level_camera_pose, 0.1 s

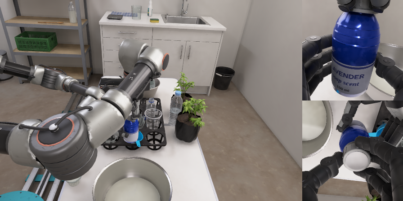R -42 452 621, -2 100 6, -33 -6 94, 29, tips 0 -19 144, 23 12 144, 0 28 147, -23 6 144. L -46 530 631, 82 0 -57, -57 0 -82, 47, tips 0 34 145, 23 -30 145, 0 -31 146, -23 -32 145. Base. Camera 741, 3 53 85, 100 -6 0
R489613405498600506467494594029t500500500i500500500m500500500r500500500 L488632408582500443443500418047t500500500i500500500m500500500r500500500 B500500500

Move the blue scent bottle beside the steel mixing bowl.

R489613405498600506472494596015t500527487i500489496m500464483r500503501 L488632407580500440440500420032t500470490i500513498m500514498r500514498
